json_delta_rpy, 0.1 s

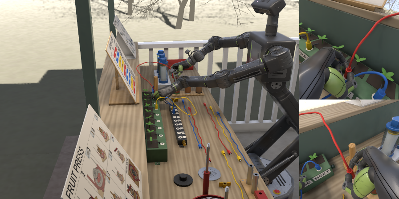R 564 -227 164, 51 41 -76, 63 -77 1, 2, tips 18 34 106, 19 58 108, 6 45 62, -10 43 56, -22 42 51. L 702 -79 83, 68 -38 -63, -58 -80 -14, 0, tips 22 -37 105, 19 -59 108, 7 -45 62, -10 -43 56, -22 -42 51. Base. Camera 814 1810 886, -4 -92 -40, -100 5 -2

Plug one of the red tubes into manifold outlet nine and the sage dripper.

{"right": {"position": {"x": 0.3, "y": -0.1, "z": -0.2}, "grip": 0.00}, "left": {"position": {"x": 1.5, "y": -0.4, "z": 6.2}}}
